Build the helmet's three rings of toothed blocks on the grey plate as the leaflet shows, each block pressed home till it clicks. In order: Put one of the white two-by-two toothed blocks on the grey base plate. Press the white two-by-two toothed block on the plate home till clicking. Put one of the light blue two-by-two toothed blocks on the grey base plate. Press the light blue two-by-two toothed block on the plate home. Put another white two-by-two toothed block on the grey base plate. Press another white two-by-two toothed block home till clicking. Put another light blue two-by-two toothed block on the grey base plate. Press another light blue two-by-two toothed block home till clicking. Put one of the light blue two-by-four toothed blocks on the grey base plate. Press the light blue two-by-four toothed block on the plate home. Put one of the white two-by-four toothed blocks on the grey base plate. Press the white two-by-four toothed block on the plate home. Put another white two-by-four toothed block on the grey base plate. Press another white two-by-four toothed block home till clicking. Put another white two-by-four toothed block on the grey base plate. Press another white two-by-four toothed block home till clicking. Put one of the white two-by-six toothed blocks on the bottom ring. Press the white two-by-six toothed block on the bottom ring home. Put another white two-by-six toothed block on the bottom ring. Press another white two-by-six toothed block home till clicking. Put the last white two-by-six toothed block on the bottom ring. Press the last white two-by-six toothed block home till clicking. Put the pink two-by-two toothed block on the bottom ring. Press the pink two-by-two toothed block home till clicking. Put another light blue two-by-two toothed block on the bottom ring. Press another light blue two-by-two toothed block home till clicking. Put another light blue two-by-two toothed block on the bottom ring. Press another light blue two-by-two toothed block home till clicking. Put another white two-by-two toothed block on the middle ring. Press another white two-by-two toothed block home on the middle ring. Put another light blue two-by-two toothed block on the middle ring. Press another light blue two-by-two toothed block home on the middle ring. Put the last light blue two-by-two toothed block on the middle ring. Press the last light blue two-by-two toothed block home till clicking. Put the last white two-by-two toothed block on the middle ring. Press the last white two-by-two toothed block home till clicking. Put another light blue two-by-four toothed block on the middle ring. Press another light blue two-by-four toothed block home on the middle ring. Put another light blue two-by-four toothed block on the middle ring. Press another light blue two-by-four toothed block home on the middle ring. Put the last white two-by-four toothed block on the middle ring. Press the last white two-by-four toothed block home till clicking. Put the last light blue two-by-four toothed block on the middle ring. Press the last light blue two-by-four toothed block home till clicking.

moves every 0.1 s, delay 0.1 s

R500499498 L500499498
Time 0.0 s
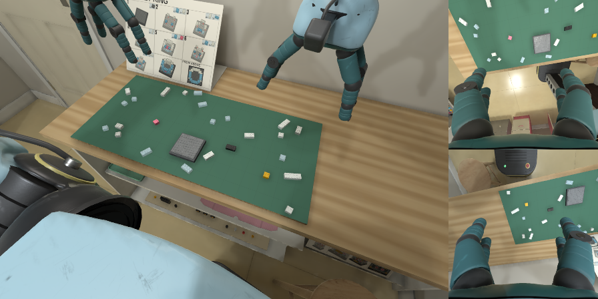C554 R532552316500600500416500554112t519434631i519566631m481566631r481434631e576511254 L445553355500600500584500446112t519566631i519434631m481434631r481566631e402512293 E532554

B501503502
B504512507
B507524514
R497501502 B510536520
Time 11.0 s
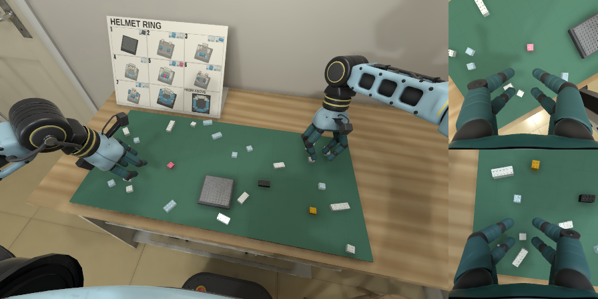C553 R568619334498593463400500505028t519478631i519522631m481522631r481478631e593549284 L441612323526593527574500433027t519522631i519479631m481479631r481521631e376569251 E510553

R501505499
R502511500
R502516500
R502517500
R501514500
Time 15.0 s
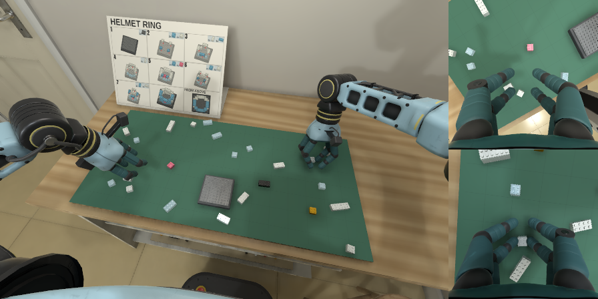C553 R568631335498593463400500506013t519485631i519515631m481513631r481484632e591556286 L441612323526593527574500433027t519522631i519479631m481479631r481521631e376569251 E510553

Rt500504501i500496501
Rt500504500i500496500
Rt500504500i500495500r500501500
Rt500505500i500495500r500501500
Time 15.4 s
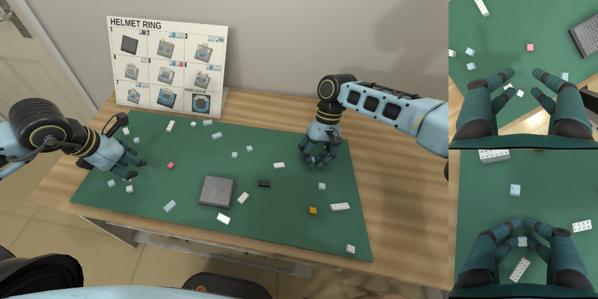C553 R568631335497593463400500506004t519490631i519510631m481514631r481484631e591556286 L441612323526593527574500433027t519522631i519479631m481479631r481521631e376569251 E510553

Rt500505500i500495500r500501500
Rt500501499i500498499m500497499r500503499
Rt500503497i500493496m500492497r500508497
Rt500501498i500496497m500495498r500505498
Rt500501499i500497498
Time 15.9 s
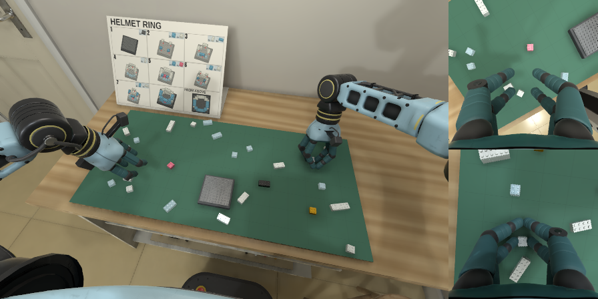C553 R568631335497593462400500506000t519493630i519507631m481513631r481484631e591556286 L441612323526593527574500433027t519522631i519479631m481479631r481521631e376569251 E510553

Rr500504499
hold
Rm500496499
hold
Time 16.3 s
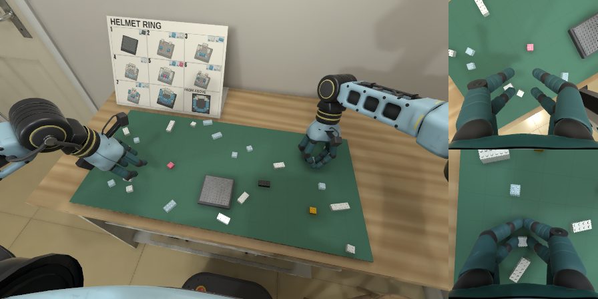C553 R568631335497593462400500506000t519493630i519506630m481513630r481485631e591556286 L441612323526593527574500433027t519522631i519479631m481479631r481521631e376569251 E510553

hold
hold
R500499499
R500496499
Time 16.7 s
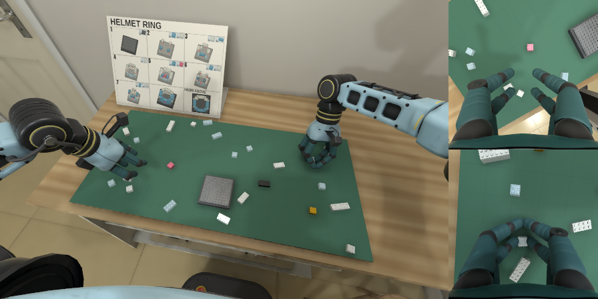C553 R568631335497593462400500506000t519493630i519506630m481513631r481485631e591556286 L441612323526593527574500433027t519522631i519479631m481479631r481521631e376569251 E510553

R500492499
R498486498
R493481496
R480477491500502500500
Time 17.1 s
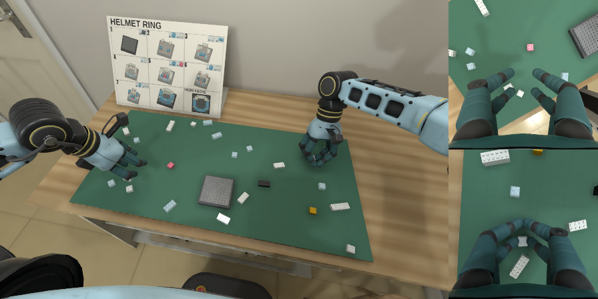C553 R568628335497593463400500506000t519493630i519506630m481513631r481485631e591555286 L441612323526593527574500433027t519522631i519479631m481479631r481521631e376569251 E510553

R464476486500503501500
R448478480500504501500e498487501 Le500500501
R437482477500504501500e492490504
R431486475500504501500e486491507
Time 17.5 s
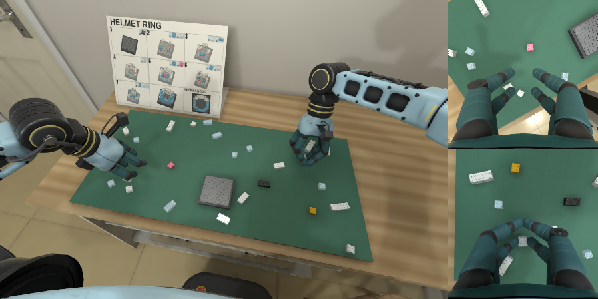C553 R555621331496593463400499509000t519493630i519506630m481513631r481485631e592551285 L441612323526593527574500433027t519522631i519479631m481479631r481521631e375569251 E510553

R429489474500504502500e482495509
R428492474500504502500e479497509
R428495473500505502500e474500511
R428499473500505502500e469501512
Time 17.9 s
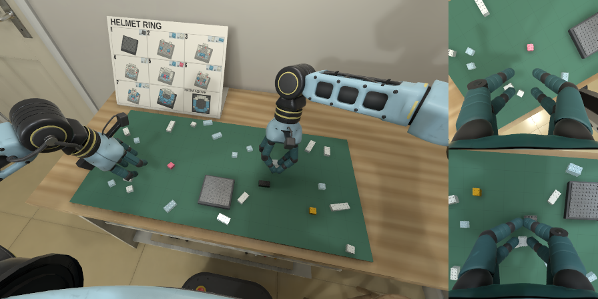C553 R531617323494593464401499514000t519493630i519506630m481513631r481485631e587548288 L441612323526593527574500433027t519522631i519479631m481479631r481521631e376569251 E510553

R429502474500505503500e466504512
R436507476500504503500e467506510
R446511480500504502500
R462515486
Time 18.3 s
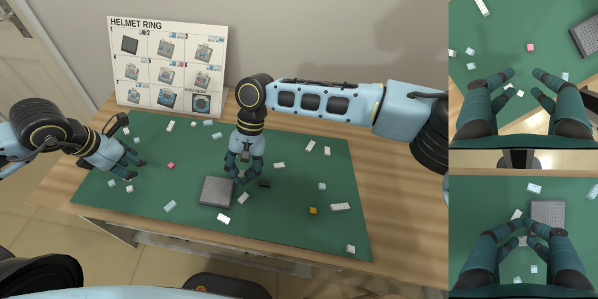C553 R508618315490593464402497519000t519493630i519506630m481513631r481485631e577549292 L441612323526593527574500433027t519522631i519479631m481479631r481521631e376569251 E510553

R477515491
R489513495500501501500
R496509497
hold
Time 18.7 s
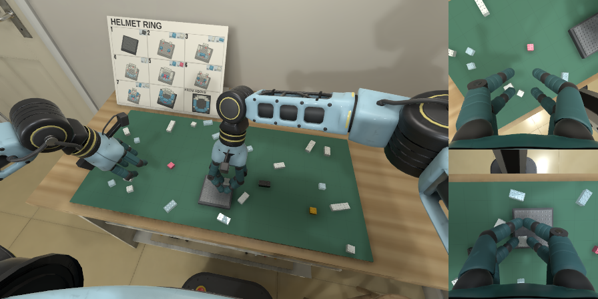C553 R500623312489593464402497520000t519493630i519506630m481513631r481485631e570552293 L441612323526593527574500433027t519522631i519479631m481479631r481521631e376569251 E510553

hold
R501500499
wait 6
R502503501501500501500
R503506503501500502500
